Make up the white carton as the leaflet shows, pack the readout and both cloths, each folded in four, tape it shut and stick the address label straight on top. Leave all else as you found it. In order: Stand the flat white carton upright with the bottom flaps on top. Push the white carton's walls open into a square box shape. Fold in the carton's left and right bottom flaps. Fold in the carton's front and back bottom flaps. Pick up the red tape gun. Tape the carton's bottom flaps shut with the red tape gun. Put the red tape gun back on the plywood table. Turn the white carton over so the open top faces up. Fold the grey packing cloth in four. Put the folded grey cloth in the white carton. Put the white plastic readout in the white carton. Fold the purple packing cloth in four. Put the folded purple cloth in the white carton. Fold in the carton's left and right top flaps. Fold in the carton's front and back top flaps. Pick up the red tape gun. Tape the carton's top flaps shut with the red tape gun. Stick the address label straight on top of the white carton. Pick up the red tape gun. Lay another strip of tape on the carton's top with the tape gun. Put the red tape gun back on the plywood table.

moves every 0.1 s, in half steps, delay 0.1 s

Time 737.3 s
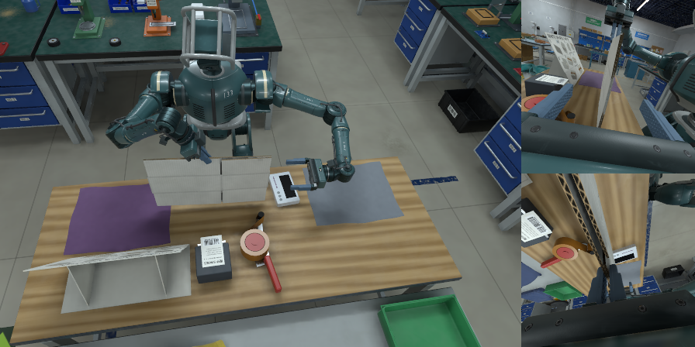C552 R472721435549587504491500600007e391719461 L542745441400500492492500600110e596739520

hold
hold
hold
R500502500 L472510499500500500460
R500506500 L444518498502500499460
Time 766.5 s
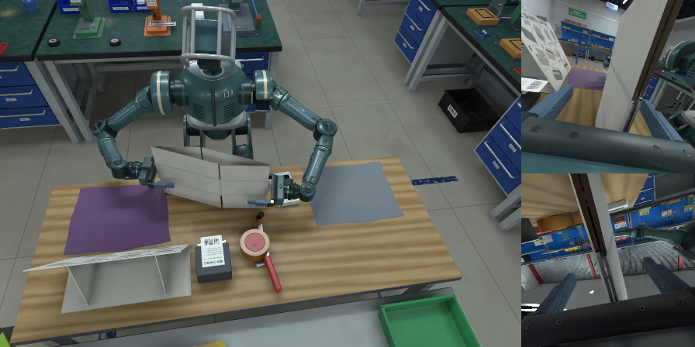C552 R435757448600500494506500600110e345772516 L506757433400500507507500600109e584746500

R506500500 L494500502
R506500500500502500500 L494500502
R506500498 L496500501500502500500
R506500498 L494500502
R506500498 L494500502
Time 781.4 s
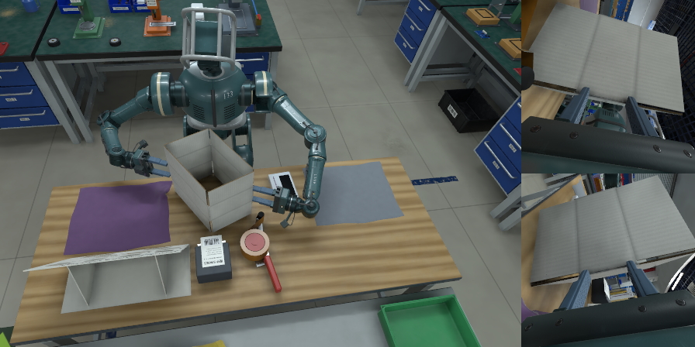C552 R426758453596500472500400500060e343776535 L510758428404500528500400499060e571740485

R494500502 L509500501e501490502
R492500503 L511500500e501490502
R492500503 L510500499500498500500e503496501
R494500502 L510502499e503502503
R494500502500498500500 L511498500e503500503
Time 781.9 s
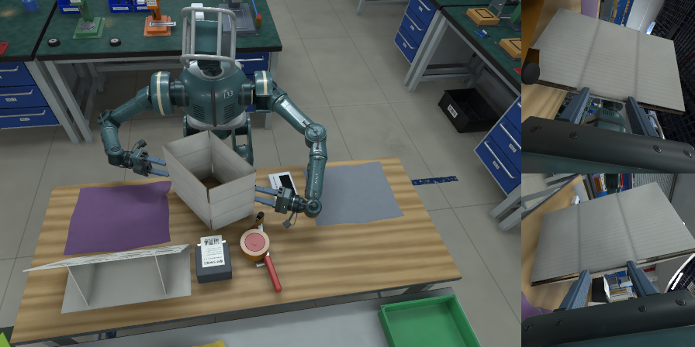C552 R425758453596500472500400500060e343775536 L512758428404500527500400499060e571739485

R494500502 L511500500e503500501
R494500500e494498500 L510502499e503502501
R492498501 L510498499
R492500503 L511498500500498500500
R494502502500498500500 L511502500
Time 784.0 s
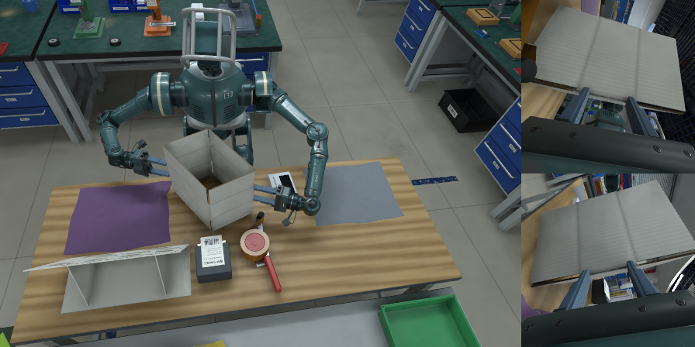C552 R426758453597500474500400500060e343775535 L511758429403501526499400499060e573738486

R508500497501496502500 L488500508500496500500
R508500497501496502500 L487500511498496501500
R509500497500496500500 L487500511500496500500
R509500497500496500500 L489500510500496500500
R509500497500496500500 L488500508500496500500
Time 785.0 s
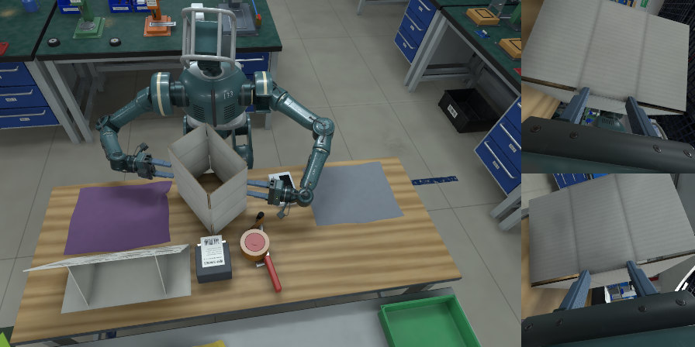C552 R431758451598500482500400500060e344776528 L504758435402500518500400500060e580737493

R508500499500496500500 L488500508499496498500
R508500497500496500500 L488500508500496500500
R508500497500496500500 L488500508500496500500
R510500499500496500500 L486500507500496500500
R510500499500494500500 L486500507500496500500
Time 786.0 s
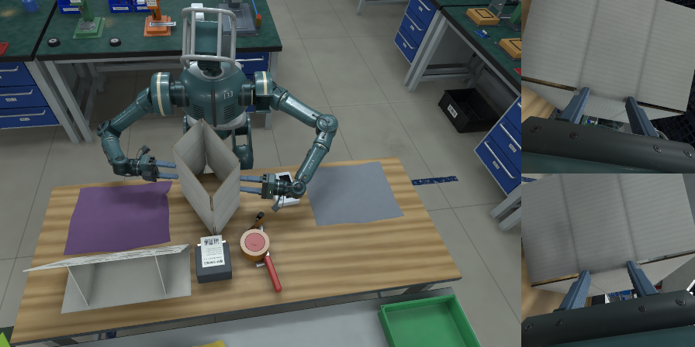C552 R435758451599500490500400500059e346777521 L497758439400500510500400500060e584737498

R508500499500496500500 L487500507500496500500e504492505
R510500499500494500500 L486500507499494498500
R512500498500494500500 L484500508499494498500
R514500497500494500500 L484500508500494500500
R515500499500494500500 L484500508
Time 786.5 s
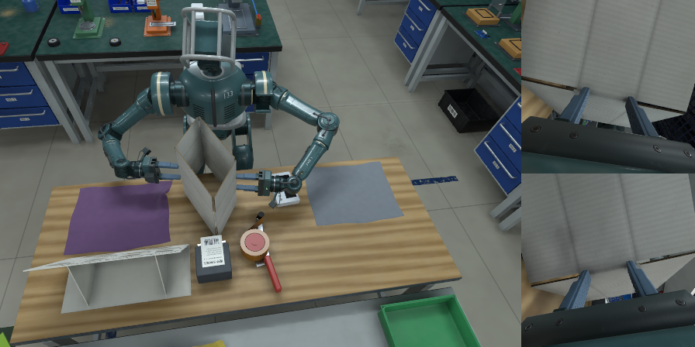C552 R438758450600500495500400500060e348778517 L493758441400501505499400500060e585736499

R515500499500496500500 L484500508500496500500
R514500497500496500500 L484500508500494500500
R512500498500494500500 L484500508500494500500
R512500498500494500500 L485500505500494500500
R508500499 L491500503
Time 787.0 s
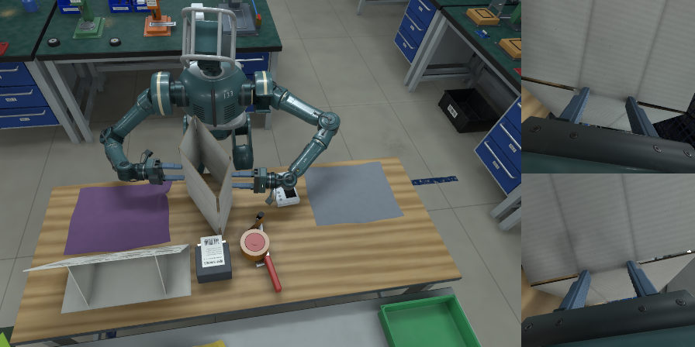C552 R441758450600500501500400500060e351780513 L489758443400500500500400500060e587737501

hold
hold
R501502502501502502500 L500500500499504498500
R498502501501504502500 L503500497499506498500
R494500500501506502500e487490511 L508500493500506500500
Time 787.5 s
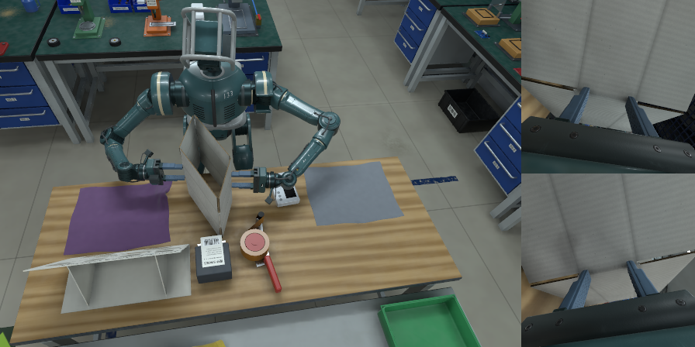C552 R441758450600500501500400500060e351780512 L489758443400500500500400500060e587737501

R492500501500506500500e486490514 L510500492500506500500
R492500503500506500500 L510500492500506500500
R492500501500506500500 L510500492500506500500
R492500501500506500500 L510500492500504500500
R494500502500504500500 L510500492500504500500
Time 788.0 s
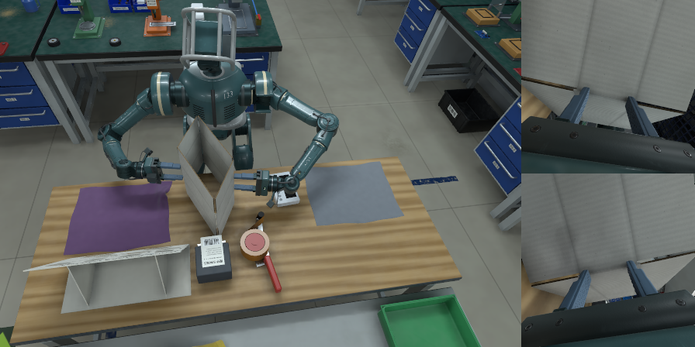C552 R439758450600500495500400500060e348778516 L492758441400500505500400500060e585737499

R494498500500504500500 L512500492500506500500
R492500501500506500500 L510500492500506500500
R492500501500506500500 L510500492500504500500
R492500503500506500500 L510500492500504500500
R494500500500506500500 L509500490500506500500
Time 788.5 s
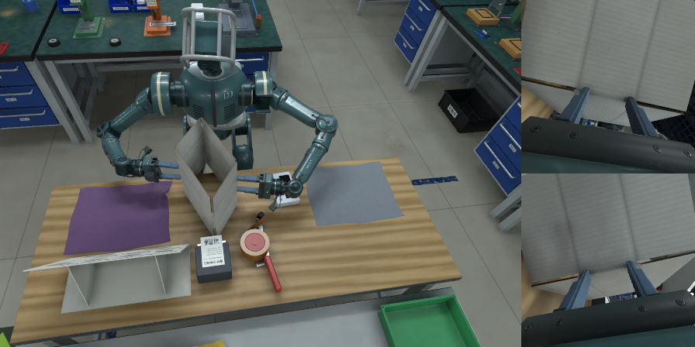C552 R437758450599500490500400500059e347777519 L495758439400500510500400500060e584737497

R496500499500504500500 L509500490500506500500
R496500499500504500500 L509500488500506500500
R496500499500506500500 L509500488500506500500
R496500499500506500500 L509500488500504500500
R496500499500504500500 L509500490500504500500
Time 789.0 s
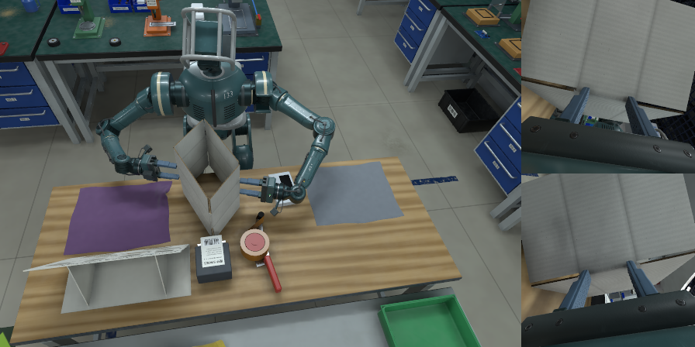C552 R436758450599500485500400500060e345776522 L497758436401500515500400500060e581737494

R496500499500504500500 L509500490500506500500
R494500500500506500500 L509500488500506500500
R494500502500506500500 L509500488500504500500
R496500501500506500500 L507500491500504500500
R496500499500506500500 L509500490500506500500
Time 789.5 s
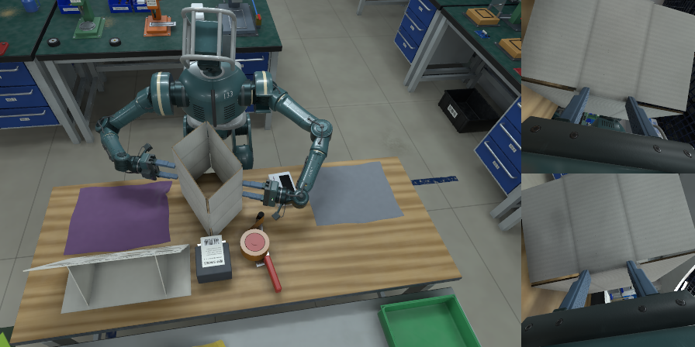C552 R434758450598500480500400500060e344776525 L500758433402500520500400500060e578738490

R496500499500504500500 L509500490500506500500
R494500500500504500500 L509500490500504500500
R492500501500504500500 L510500492500504500500
R492500503 L508500493
R492500503500502500500 L508500493500502500500
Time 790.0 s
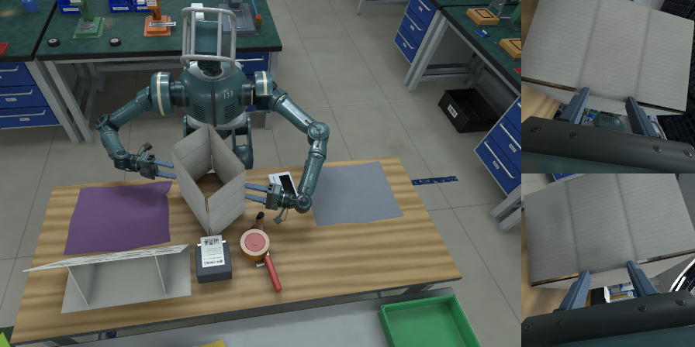C552 R432758450597500475500400500060e343775528 L503758430403500525500400500060e574739487

R492500503500504500500 L511500494500504500500
R492500501500504500500 L511500494
R492500501500504500500 L508500493500504500500
R492500503 L508500493
R491500503500502500500 L509500495
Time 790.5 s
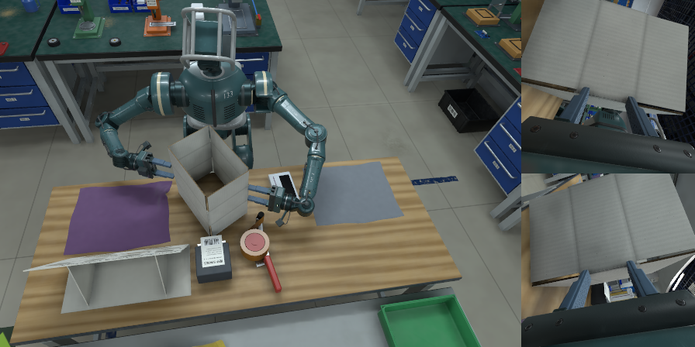C552 R430758451596500472500400500060e343774531 L506758428404500528500400500060e572739485

R491500503 L511500496
R490498501 L512500498
R490500501 L509500497
R491500503 L511500496
R491500503 L510500499
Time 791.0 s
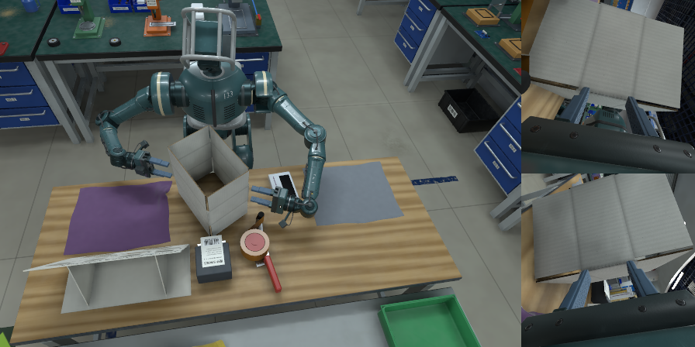C552 R427758452596500472500400500060e342774533 L508758427404500527500400500060e571740484

R494500502 L506500498
R498500501
L500500500
hold
Le499492496
R500492500e497488499 L500492500e497484497
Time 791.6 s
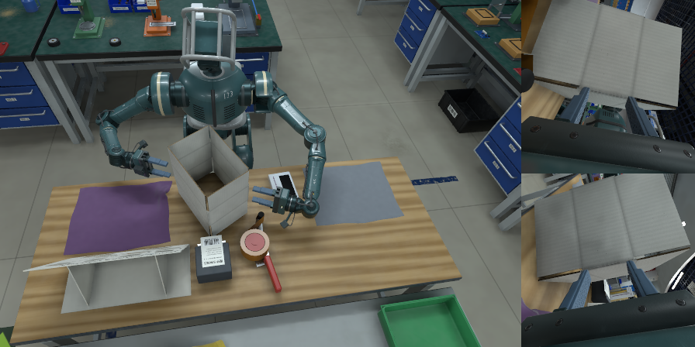C552 R426758452596500472500400500060e342774534 L510758427404500528500400500060e571740484

R500476500e498472501 L500476500e497474499
R500464500e500462500 L500462500e500462500
R500454500e499458498 L500454500e500456500
R500450500e497454497 L500450500e503454501
R500454500e497458499 L500456500e501458502
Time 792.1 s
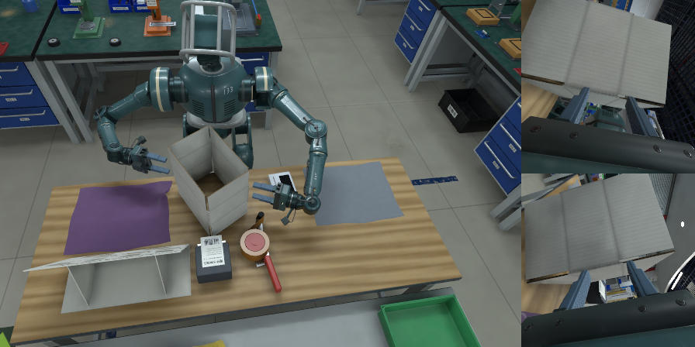C552 R426750452596500472500400500060e342767534 L510750427404500528500400500060e571731484

R500462500e500464500 L500464500e500464500
R500462500e500464500 L500462500e500464500
R500464500e501464502 L500464500e500464500
R500464500e500462500 L500462500e500462500
R500466500e500464500 L500464500e500464500
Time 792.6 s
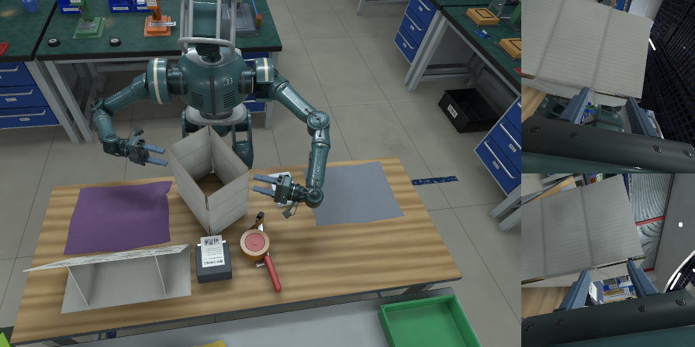C552 R426739452596500472500400500060e342756534 L510739427404500528500400500060e571720484

R500472500e503468503 L500472500e497468499
Re504478505 L500486500e497480497
hold
L500502500
hold
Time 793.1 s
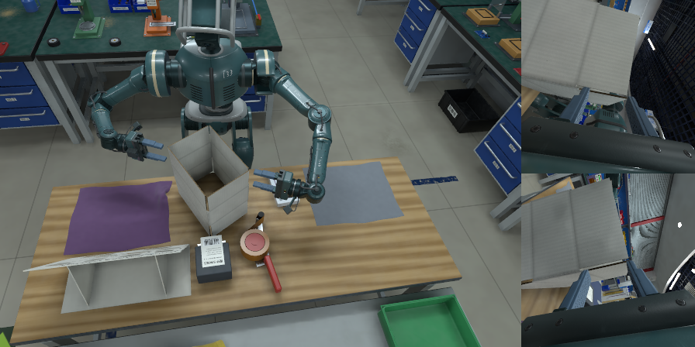C552 R426733452596500472500400500060e342749535 L510733427404500528500400500060e570714484

hold
R501492508496494512500 L495492493502496487500
R504488518494488525500 L492488484506490475500
R505486521495486529500 L491486482506486470500
R505486520495488529500 L491488482506486470500
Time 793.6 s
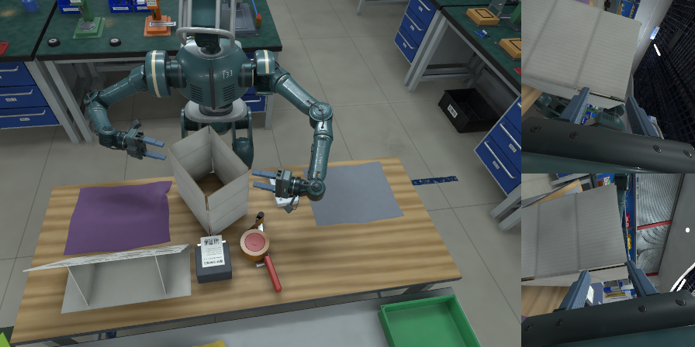C552 R427732454597508476509400503060e339744532 L509732425403509524491400497060e572710485

R505486520494488530500 L491486482506488470500
R504488518494486530500 L492486484505488471500
R504486518493486528500 L492486484505488471500
R503486520493488528500e488422479 L494486483507488472500
R502488516496490525500e491424482 L495488485506488475500
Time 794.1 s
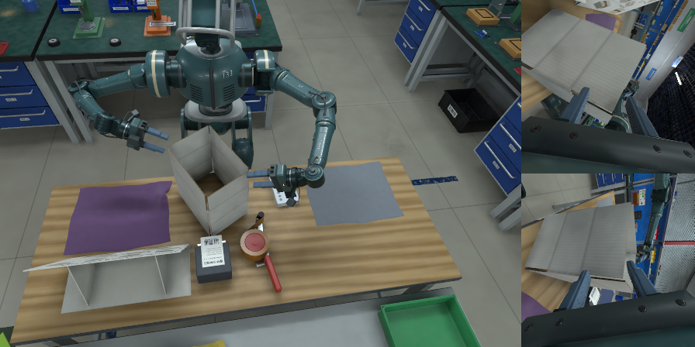C552 R428728459593534486536407511060e333725526 L506728421407535514464407489060e572698486

R500490513497490520500e498452482 L495490487503490478500
R500490513496490518500 L495492487503492480500
R501488515495490523500 L495490487505490477500
R502486516493488528500 L495486485505488473500
R502484516494486530500 L494484483506488470500
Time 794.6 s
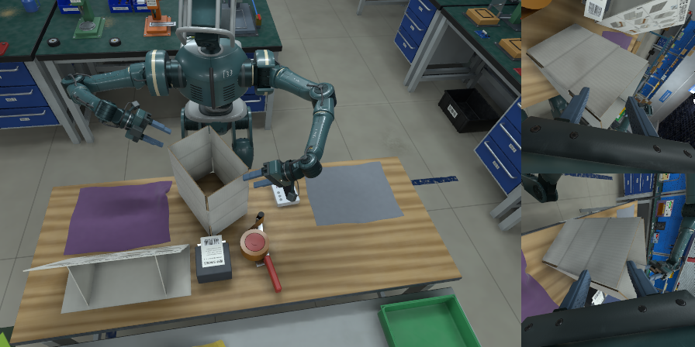C552 R429725464584554493554418519060e333718519 L505725417416554507446418480060e569689486

R502486516494488530500 L494486483506486470500
R508494512493488528500 L493496486505486471500
R514504510493486528500 L490506489505488471500
R518508509494486530500e534494429 L486512490506488470500
R517508507494488530500 L486512490507488472500e463482490
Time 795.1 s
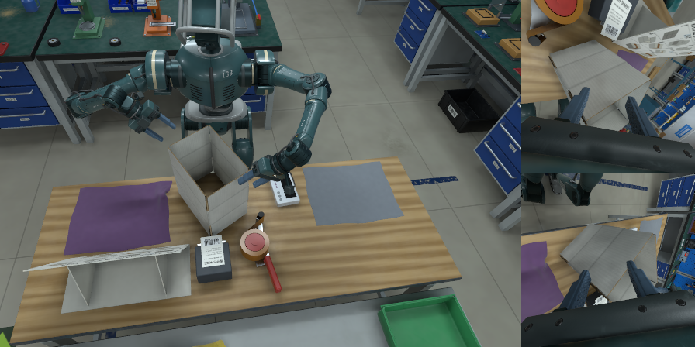C552 R431723468566575499571438532060e341724501 L503724413434575501428438468060e560678484

R515508507494488530500 L487508492507488472500e464488487
R515508507493486528500 L488508489505488471500e461490486
R516506509493486528500 L486508490505488471500e459494485
R516506509494486530500e545470446 L487508492506488470500e454496484
R517506507494488530500e541456454 L487510492506486470500e448496484
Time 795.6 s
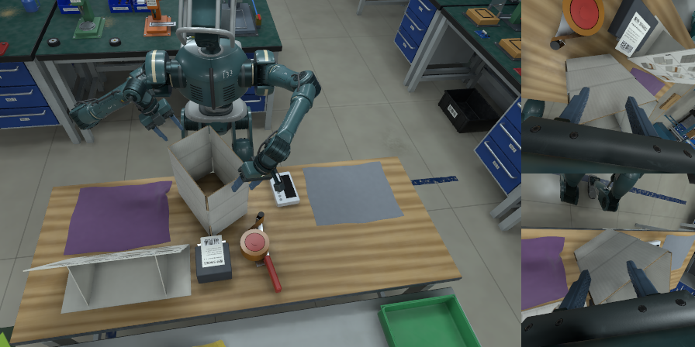C552 R436726471543590500581462545060e353721483 L499726410457590500419462456060e549675480

R515506507493488528500e539452459 L487510492506486470500e445500483
R515506507495488527500e541452465 L488508491506488470500e443506484
R515506507495486529500e545448465 L488506489505488471500e438508481
R515504507494486530500e546448469 L488506491505488471500e437514484
R515504505494488525500e545450476 L489506493505488473500e437522484
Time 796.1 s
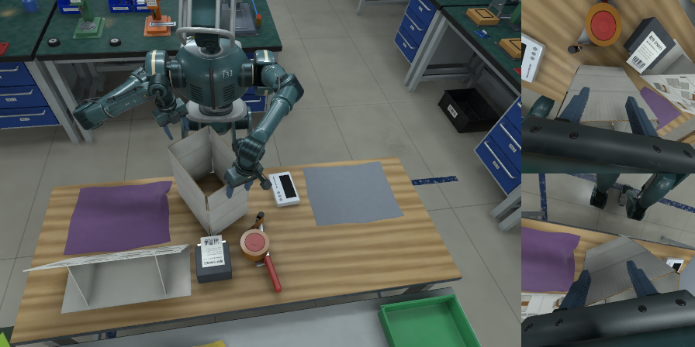C552 R440728473516599498582488556060e364707471 L496728408484599502418488444060e534675475

R510502503497492516500e527468486 L492504496503494484500
R503500501 L497502499502498495500
R501500502500500500500
hold
R501500497 L498500501
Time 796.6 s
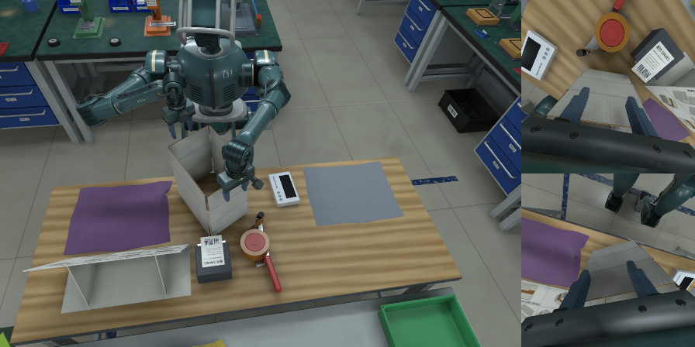C552 R442728474503600496579501561060e371700468 L494729407497600505421501439060e525679473

R506500494 L494500508
R513500489500498500500e508488497 L490500514500498500500
R518500485e508482497 L489498517
R518500485500498500500e509484497 L487500517500498500500
R516500486e509486497 L487500517500498500500
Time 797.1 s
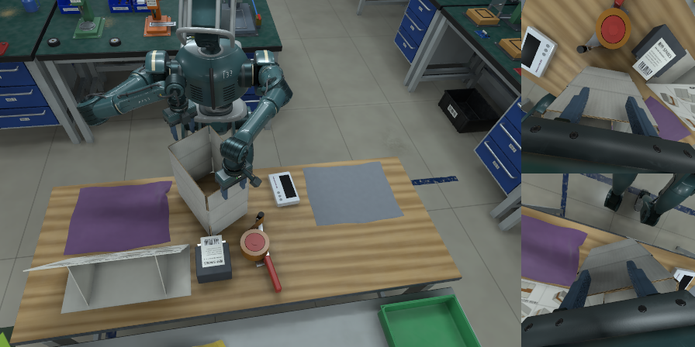C552 R445728471503600496579500562060e372698467 L492729409497600504421501438060e527676474

R516500484500498500500e509486497 L487500517500498500500
R514502485e510484499 L489502517
R512502485e506486500 L489502517
R512502485e504486501 L488502515
R512502485e506486500 L486504515
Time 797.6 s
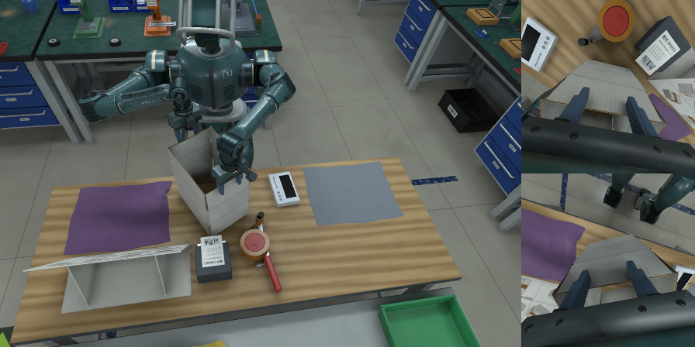C552 R449729467503600496578501563060e375694467 L489730414497600504422501437060e529673476

R512502485e506488500 L486504515
R512504485e508488499 L486504515
R512506485 L486506515
R512508485 L488510515501500502500
R512510485 L488510515
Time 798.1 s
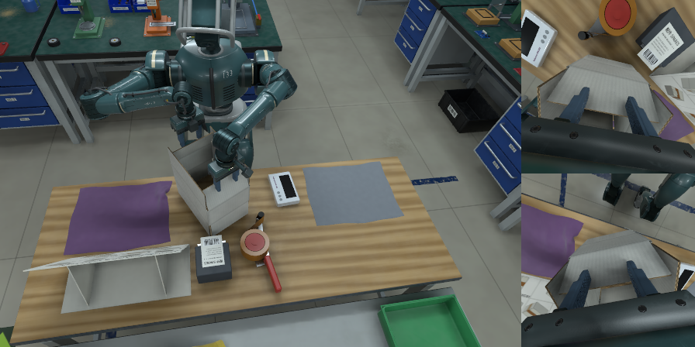C552 R452729464503600496578501563060e377691467 L486730417498600504422500437060e530671477

R512510485 L488510515
R510512486 L488512515
R511512488 L488512513
R511514488 L489514512
R509516488 L489516512
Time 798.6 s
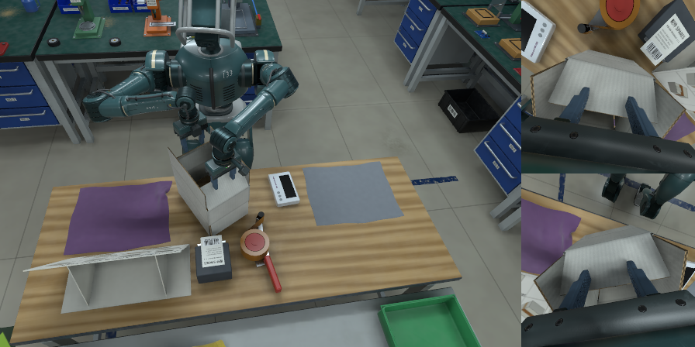C552 R455732460503600496578500563060e380692465 L483733421497600504422500437060e531670478

R509516488 L491516510
R509516488 L491518510
R507516489 L491518510
R507518489 L491518510
R509522488500500500500 L491522510
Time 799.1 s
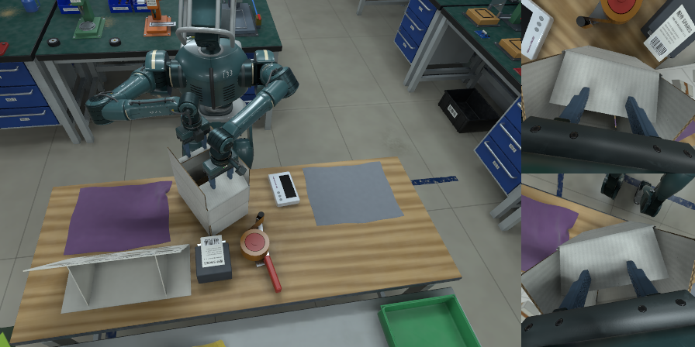C552 R457735458503600496578500563060e381694464 L481736424497600504422500437060e531670478

R507524491 L491526512
R507526491 L491528512
R507526491 L493526509
R504526494 L494524506
R503524497 L497526503
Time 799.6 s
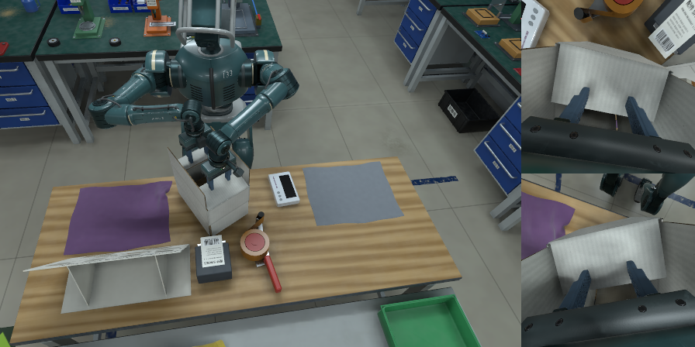C552 R459741455503600496577500563059e383697463 L479742426497600504422500437060e531671477

R501524497 L499524503
R502524499 L498524501
R502524499 L498524501
R502522499 L498524501
R500516500 L499516503
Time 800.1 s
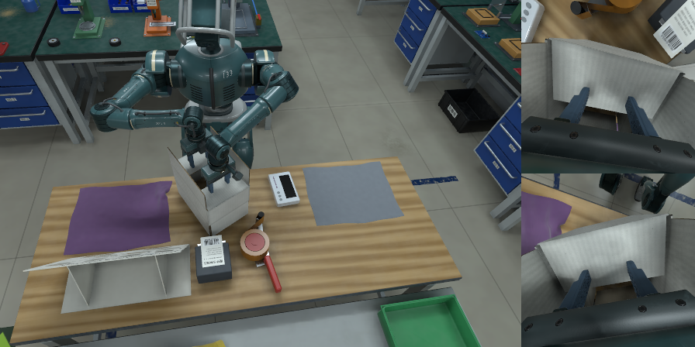C552 R460747454503600496578500563059e383701462 L478748427497600504422500437060e531673476

hold
L500504500
R500504500
hold
R500512500 L501510497
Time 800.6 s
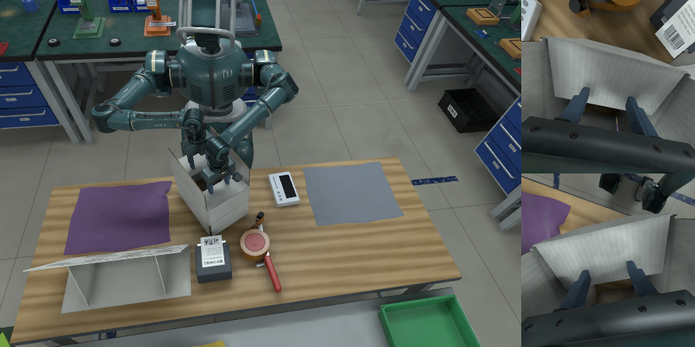C552 R460748454503600496578500563059e383701462 L478750427497600504422500437060e531674476

R498518501 L501516497
L501514497
hold
hold
hold
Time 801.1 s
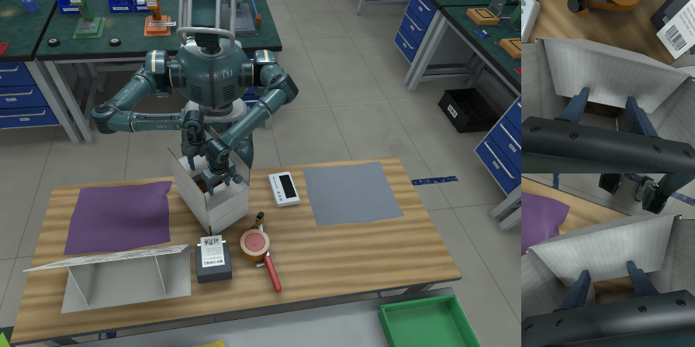C552 R460750454503600496578500563060e383702462 L478751427497600504422500437060e531675475

R499512503 L501512497
R497520503 L503520497
R497516503 L503516497
hold
hold
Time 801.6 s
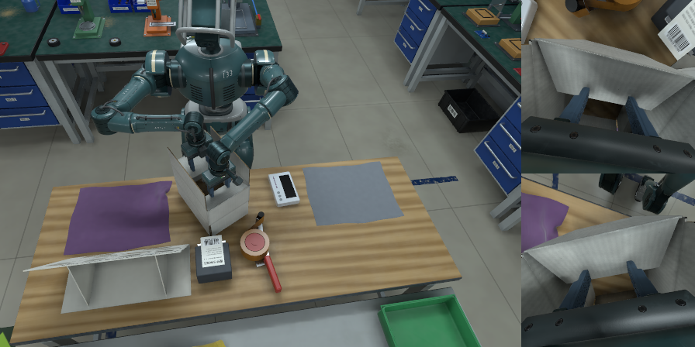C552 R460752455503600496578500563060e383704462 L479754426497600504422500437060e531676475

R495512504 L505512496
R494518506 L508518493
R496516506 L506514494
R497508503
hold
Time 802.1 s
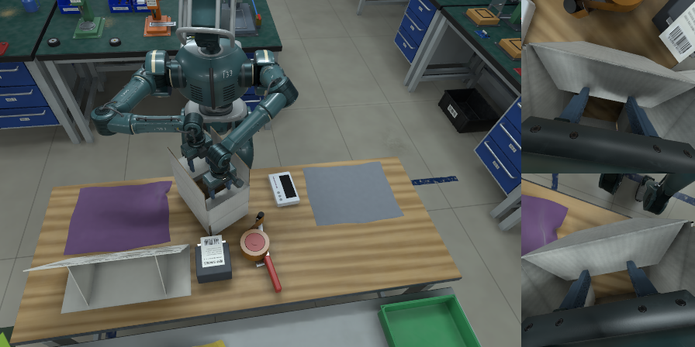C552 R459755456503600496578500563060e382705463 L479756426497600504422500437060e531677474

hold
R496510506 L506510494
R493514509e492500503 L507516491
R494512506 L506512492
hold
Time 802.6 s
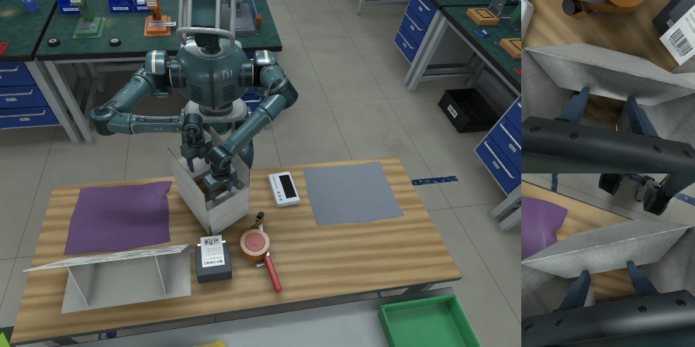C552 R458756456504600495578500563060e381705463 L480757425497600504422500437060e531678474

L503502497
hold
L502500499
R501494497 L499494503
R504488494 L496488506
